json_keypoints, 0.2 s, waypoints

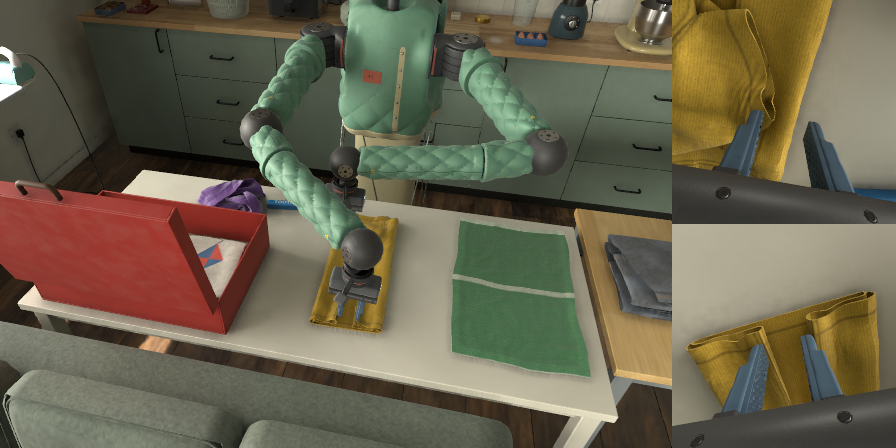R 988 45 833, 0 -11 -99, 0 -99 11, 31. L 682 -36 842, -1 -4 -100, 0 -100 4, 38. Base. Camera 1752 170 1739, -76 -16 -64, -21 98 1
{"right": {"points": [988.3, 57.4, 952.4, 988.2, 70.1, 830.3, 988.2, 18.9, 835.9]}, "left": {"points": [683.1, -31.2, 962.4, 682.4, -65.6, 843.7, 682.4, -7.2, 841.2]}, "base": [0.0, 0.0, 0.000]}

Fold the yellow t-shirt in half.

{"right": {"points": [987.1, 34.2, 973.9, 986.9, 50.1, 851.3, 986.9, -9.0, 858.0]}, "left": {"points": [681.7, -46.6, 984.1, 681.7, -78.0, 864.6, 681.7, -19.6, 863.6]}, "base": [0.0, 0.0, -0.001]}
